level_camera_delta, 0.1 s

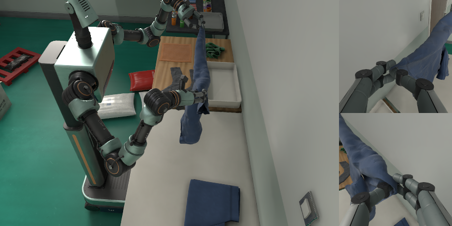R 135 705 737, 72 38 58, 69 -31 -66, 0, tips 0 -8 146, 12 3 147, -12 4 148. L 164 676 1185, 64 38 -66, -77 31 -57, 0, tips 0 -2 144, 12 -7 149, -12 -8 142. Base. Camera 1336, 1 74 67, 100 -1 0

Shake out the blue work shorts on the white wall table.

R500500500500500500501t500531480i500476485m500472483 L500500500500500500500t500475482i500532482m500506497 B500500500
